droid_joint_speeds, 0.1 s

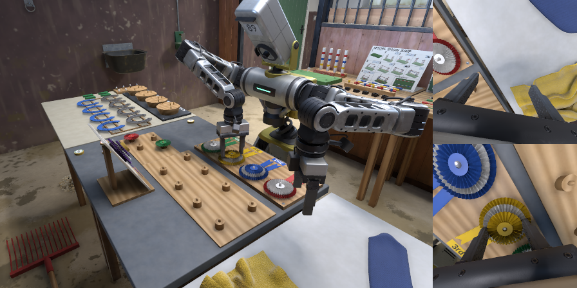R joints 117 3 -111 110 -69 64 28, 305 42 47, 0 0 -100, 94 -35 0, 63. L joints 120 75 -109 95 -82 99 -21, 411 430 131, 1 0 -100, 65 76 1, 95. Torso joints 313. Base. Camera 893 721 537, -54 -71 -45, -80 60 0

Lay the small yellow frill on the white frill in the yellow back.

[-0.02, -0.02, -0.02, 0.00, -0.03, -0.02, 0.02, 0.44, 0.00, 0.00, 0.00, 0.00, 0.00, 0.00, 0.00, 0.14, 0.000, 0.000, 0.000, 0.00]
